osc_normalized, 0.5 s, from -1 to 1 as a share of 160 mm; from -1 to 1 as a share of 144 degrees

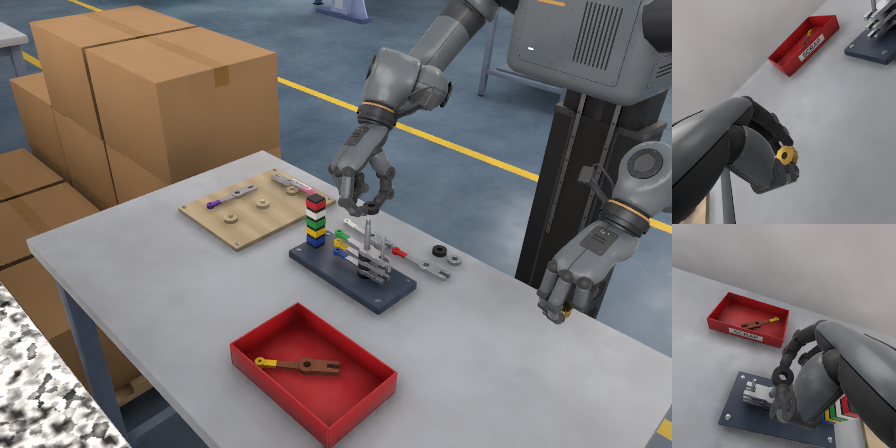R 602 -6 143, -5 32 -94, 100 -6 -7, 11, tips 17 27 108, 25 64 109, 6 45 63, -14 43 57. L 475 279 76, 1 0 -100, -100 4 -1, 21, tips 16 -27 123, 25 -65 125, 6 -64 125, -14 -42 56. Base. Camera 1130 561 619, -53 -65 -55, -78 62 2

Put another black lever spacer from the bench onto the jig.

[0.020, -0.009, -0.043, 0.000, 0.000, 0.000, 1.00, 0.000, 0.000, 0.000, 0.000, 0.000, 0.000, 0.000, 0.000, 0.000, 0.000, 0.000, 0.000, 0.000, 0.000, 0.000, 0.000, 0.000, 0.000, 0.87, 0.000, 0.000, 0.000, 0.000, 0.000, 0.000, 0.000, 0.000, 0.000, 0.000, 0.000, 0.000, 0.000, 0.000, 0.000]
